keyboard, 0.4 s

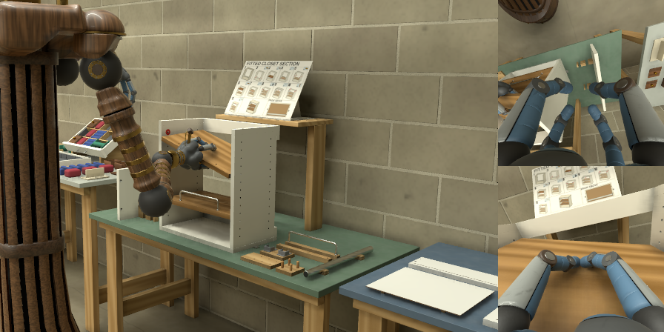R -156 345 2445, 64 -5 76, 44 84 -31, 18, tips 0 -14 174, 12 -2 174, -9 23 179, -21 11 175. L -578 167 2620, 17 98 11, -96 14 24, 50, tips 0 35 178, 35 0 179, 0 -35 178, -35 0 178. Base. Camera 726, 0 16 99, 100 -2 0

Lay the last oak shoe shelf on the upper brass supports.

R> d5 f32 w6 k7 q1 l4 x15
